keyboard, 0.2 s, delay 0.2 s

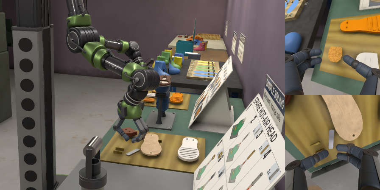R -16 491 1129, 10 99 -10, 87 -13 -47, 17, tips 0 -18 129, 12 17 131, -12 16 131. L 98 465 1973, 68 71 19, -8 33 -94, 49, tips 0 33 130, 12 -32 131, -12 -32 131. Base. Camera 1305, 1 27 96, 100 -5 0

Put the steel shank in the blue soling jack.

R> a1 f13 s1 i1 e1 j1
